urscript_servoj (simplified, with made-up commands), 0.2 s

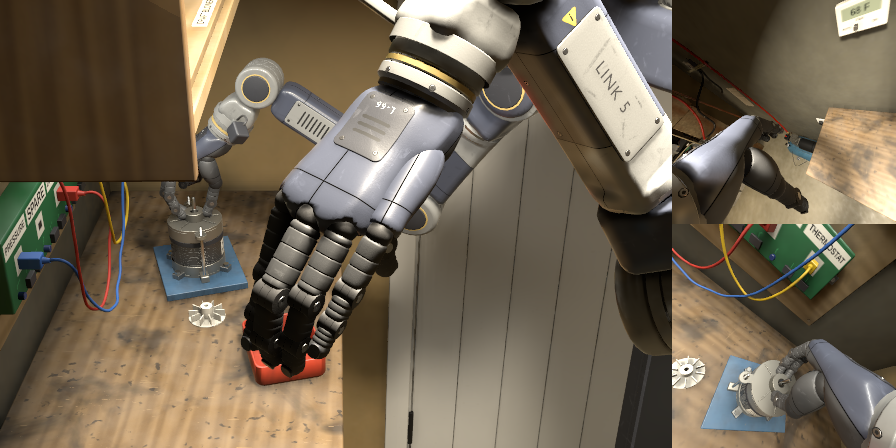R joints 69 39 -26 88 26 -86 -9, 441 -557 976, 0 0 -100, 89 -45 0, 23, tips 16 27 124, 24 65 125, 6 66 125, -10 42 56, -22 42 51. L joints 23 104 -28 51 33 -109 27, 627 279 1352, 4 -9 -100, -93 -36 -1, 96, tips 15 12 123, 21 -106 124, 4 -106 125, -13 -107 122, -28 -104 102. Torso joints 632. Base. Camera 851 721 1678, -40 -78 -48, -89 46 0
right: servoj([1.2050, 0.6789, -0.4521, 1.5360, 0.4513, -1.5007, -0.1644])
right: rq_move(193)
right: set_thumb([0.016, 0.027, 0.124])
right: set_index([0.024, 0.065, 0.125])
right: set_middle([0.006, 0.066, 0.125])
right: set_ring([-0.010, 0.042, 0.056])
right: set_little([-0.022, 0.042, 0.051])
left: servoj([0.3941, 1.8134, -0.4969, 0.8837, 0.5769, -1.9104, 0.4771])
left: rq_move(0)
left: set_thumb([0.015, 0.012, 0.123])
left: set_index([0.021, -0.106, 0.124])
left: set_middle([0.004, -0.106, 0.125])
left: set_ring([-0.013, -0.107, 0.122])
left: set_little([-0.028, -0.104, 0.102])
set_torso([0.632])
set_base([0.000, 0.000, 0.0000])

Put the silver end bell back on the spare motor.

right: servoj([1.2039, 0.6805, -0.4513, 1.5347, 0.4520, -1.5018, -0.1637])
right: rq_move(184)
right: set_thumb([0.015, 0.025, 0.124])
right: set_index([0.024, 0.068, 0.125])
right: set_middle([0.006, 0.068, 0.125])
right: set_ring([-0.010, 0.042, 0.057])
left: servoj([0.3936, 1.8141, -0.4970, 0.8826, 0.5768, -1.9102, 0.4769])
set_base([0.000, 0.000, -0.0002])
